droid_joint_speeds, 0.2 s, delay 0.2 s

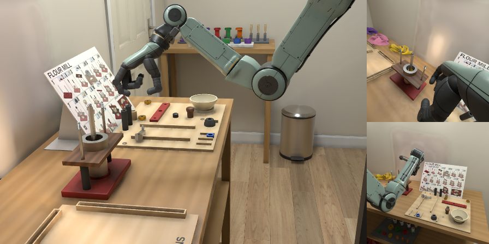R joints -30 24 104 30 -97 -8, 501 399 204, -26 18 -95, 56 83 0, 29, tips 22 23 129, 22 90 130, 8 52 89, -13 48 79. Torso joints 741. Base. Camera -524 1048 582, 73 -58 -36, -63 -77 -3

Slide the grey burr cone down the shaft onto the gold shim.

[0.45, -0.21, 0.09, 0.13, -0.10, -0.33, 0.75, 0.000, 0.000, 0.000, 0.000, 0.000, 0.000, 0.000, 0.000, 0.000, 0.000, 0.000, 0.000, 0.000, 0.000, 0.000, 0.00]
